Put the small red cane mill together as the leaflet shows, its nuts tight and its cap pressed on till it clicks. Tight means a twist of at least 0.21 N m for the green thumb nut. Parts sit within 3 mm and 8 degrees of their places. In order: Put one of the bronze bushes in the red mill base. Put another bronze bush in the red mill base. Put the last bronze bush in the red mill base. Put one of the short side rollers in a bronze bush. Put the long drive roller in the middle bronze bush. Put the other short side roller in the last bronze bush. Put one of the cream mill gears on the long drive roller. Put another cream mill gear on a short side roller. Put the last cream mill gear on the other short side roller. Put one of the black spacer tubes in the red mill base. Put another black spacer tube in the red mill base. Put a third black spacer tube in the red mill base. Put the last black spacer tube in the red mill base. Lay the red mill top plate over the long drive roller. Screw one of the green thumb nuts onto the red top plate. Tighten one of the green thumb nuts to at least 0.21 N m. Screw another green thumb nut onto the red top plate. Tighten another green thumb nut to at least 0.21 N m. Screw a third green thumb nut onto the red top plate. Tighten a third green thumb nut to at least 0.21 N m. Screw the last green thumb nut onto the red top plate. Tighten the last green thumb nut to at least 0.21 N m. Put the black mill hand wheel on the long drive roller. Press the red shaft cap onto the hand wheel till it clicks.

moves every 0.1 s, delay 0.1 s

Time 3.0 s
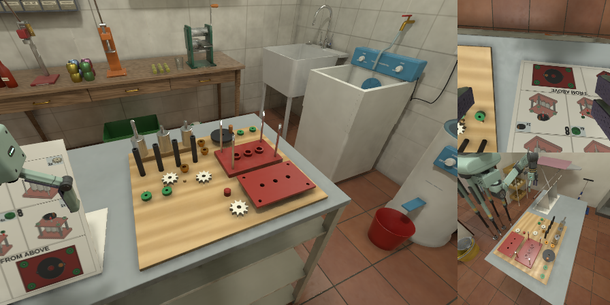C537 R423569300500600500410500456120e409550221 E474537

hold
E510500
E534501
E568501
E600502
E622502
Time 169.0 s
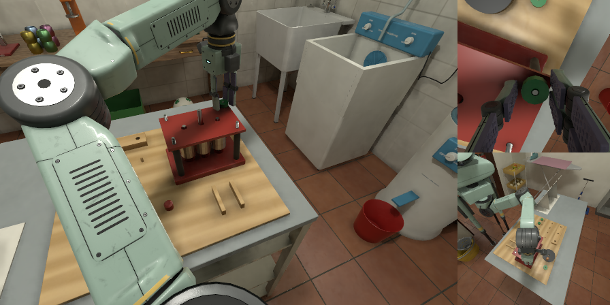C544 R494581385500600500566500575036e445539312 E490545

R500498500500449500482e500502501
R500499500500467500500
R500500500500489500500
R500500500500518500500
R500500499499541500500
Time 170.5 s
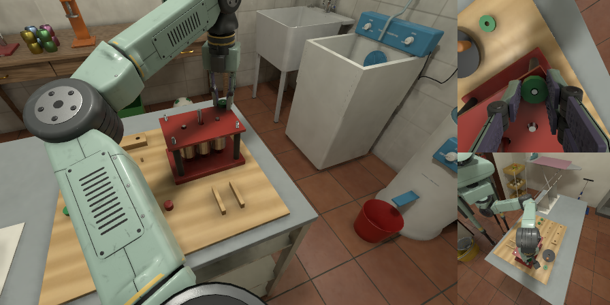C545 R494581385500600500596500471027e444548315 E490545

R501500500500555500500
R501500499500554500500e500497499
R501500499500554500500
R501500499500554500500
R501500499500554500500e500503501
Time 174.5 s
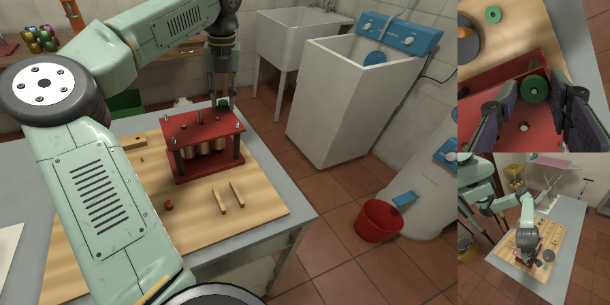C544 R494581385500600500600500507036e445539311 E490545

R500500499500443500500e500500500
R500499499500443500500
R500501500500445500500e499503501
R500500500500444500500e499503502
R501500500500444500500
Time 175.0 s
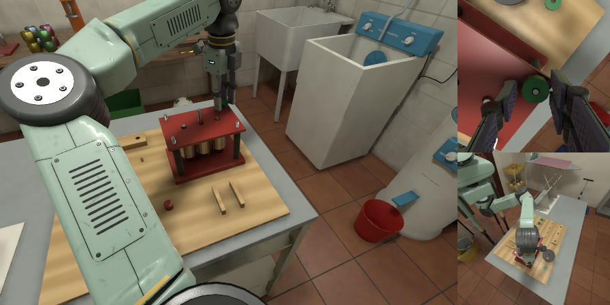C544 R494581385500600500547500588036e445538311 E490545

R500500500500448500482e500501501
R500500500500466500500
R500500500500487500500
R500500500500518500500
R501500498499543500500e497513505
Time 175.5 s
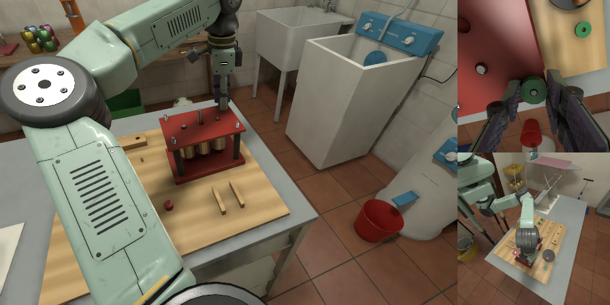C545 R494581385500600501491499600028e445539311 E490545

R501500498499554500500
R500500498499558500500
R500500498499557500500
R500500498499557500500
R500500498499557500500
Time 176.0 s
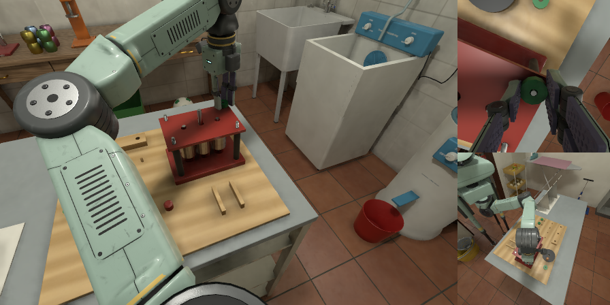C545 R494581385500600501576500565027e444545314 E490545

R500500498499558500500
R500500499499558500500
R500500499500558501500e501500501
R500500499500558501500
R500500499500556501500
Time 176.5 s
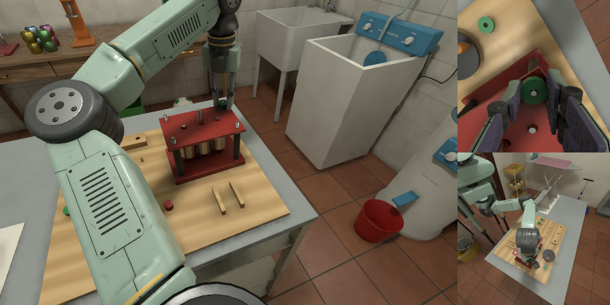C545 R494581385500600501595500470027e444549316 E490545

R500500499500557501500e501496499
R500500499500557501500
R500500499500556501500
R500500499500557501500e500502501
R500500499500557501500e501494498
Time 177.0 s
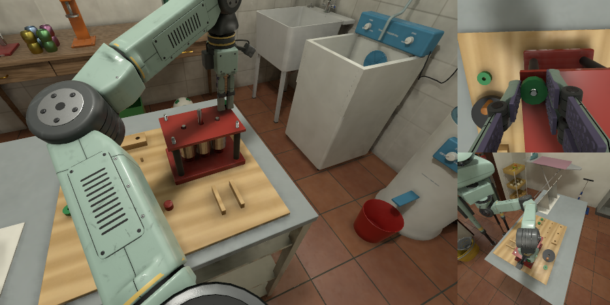C545 R495581385501600500525500403027e444549316 E490545

R500500500500557501500
R500500500500555500500
R501500500500557500500e500500500
R501500499500557500500e500495498
R501500499500557500500
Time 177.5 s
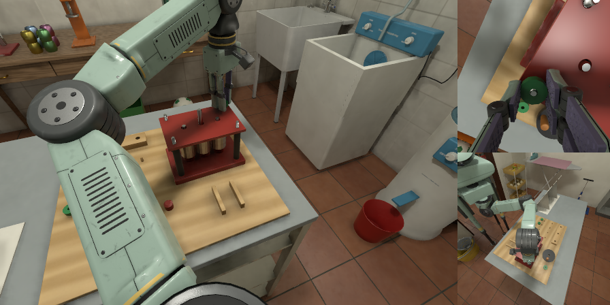C544 R495581385500600500431500427027e444549316 E490545

R501500499500557500500e499503500
R501500499500556500500e499496497
R501500499500557500500
R501500499500554500500
R501500499500534500500
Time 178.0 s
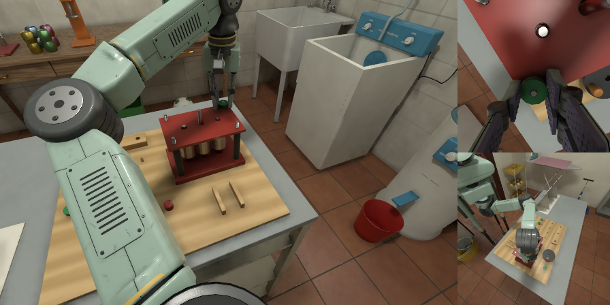C544 R494581385500600500402500519027e444548316 E490545

R501500499500514500500
hold
hold
R500500500
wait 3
R501500499500501500515
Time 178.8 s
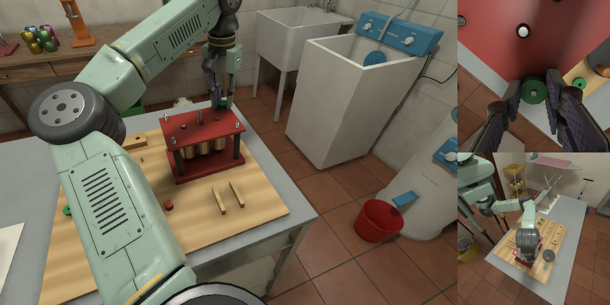C544 R494581385500600500408500540027e444550316 E490545

R501500499500498500509
R501500500500479500500
R500500500500457500500
R500500500500446500500
R500500500500443500500
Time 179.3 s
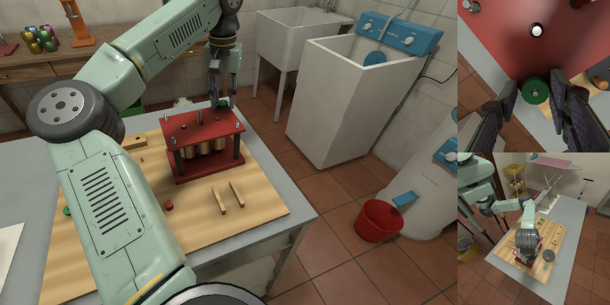C544 R495581385500600500401500512036e444549316 E490545

R500500501500444500500
R499500501500444500500
R499500500501445500500
R499500500501444500500
R500500500500444500500
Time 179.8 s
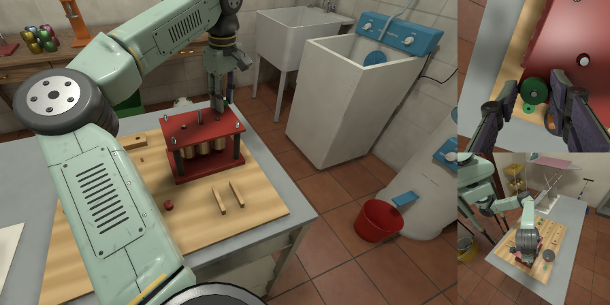C544 R495581385500600500437500422036e444543314 E490545

R500499500500444499500
R500500500500444499500e501493497
R499500500500444500500e500497498
R500500500500443500500
R500500500500445500500e500501500
